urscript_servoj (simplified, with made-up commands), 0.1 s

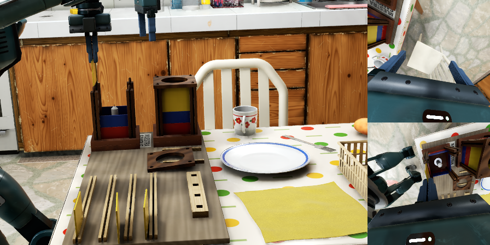R joints 109 -5 -91 90 -71 90 3, 337 106 257, 1 -5 -100, 100 2 1, 1. L joints 111 60 -99 87 -80 99 -138, 487 371 279, 1 0 -100, -26 97 0, 110. Torso joints 346. Base. Camera 515 -1469 532, 4 96 -29, 100 -5 -3
right: servoj([1.9059, -0.0829, -1.5900, 1.5772, -1.2409, 1.5768, 0.0548])
right: rq_move(252)
left: servoj([1.9451, 1.0418, -1.7346, 1.5107, -1.3968, 1.7344, -2.4090])
left: rq_move(0)
set_torso([0.346])
set_base([0.000, 0.000, 0.0000])

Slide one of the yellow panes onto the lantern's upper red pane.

right: servoj([1.8960, -0.0824, -1.5971, 1.5806, -1.2479, 1.5684, 0.0521])
right: rq_move(254)
